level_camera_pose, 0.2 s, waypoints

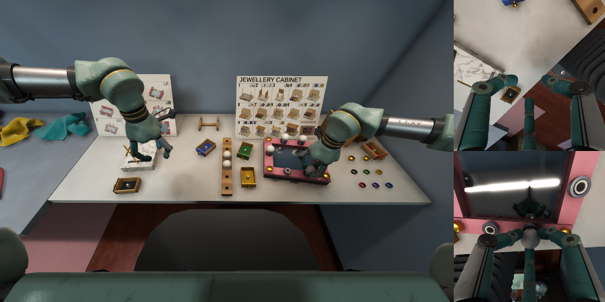R 327 499 325, 0 100 0, 82 0 -57, 27, tips 0 -20 146, 19 12 146, -19 11 145. L -232 393 320, 0 100 0, 94 0 -35, 46, tips 0 31 146, 26 -15 146, -27 -15 146. Base. Head 0 50. Camera 1380, 0 77 64, 100 0 0
R582625331500600500582500443027t500500500i500500500m500500500 L442598330500600500594500465046t500500500i500500500m500500500 B500500500 E500500

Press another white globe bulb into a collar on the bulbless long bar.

R582625331500600500582500443013t500505498i494496498m506497498 Lt500499500i501499500 E499500
